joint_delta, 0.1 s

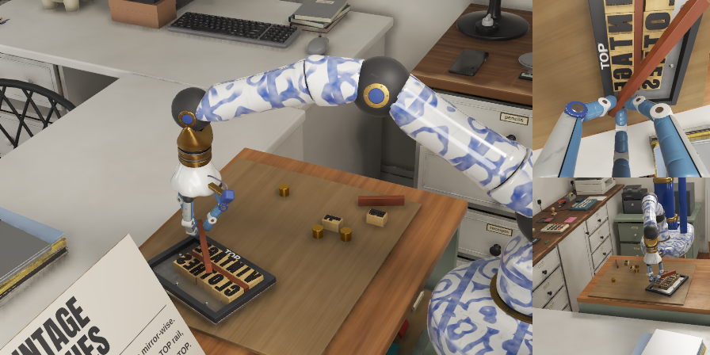R joints -8 51 11 58 -10 68 -24, 664 135 80, 7 0 -100, 74 67 5, 11, tips 0 -16 147, 10 7 147, -11 6 147. Torso joints 508. Base. Camera -111 1139 988, 44 -72 -54, -87 -50 -5

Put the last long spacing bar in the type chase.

R465564541386461537332489t500509495i499494498m501494498 B500500500
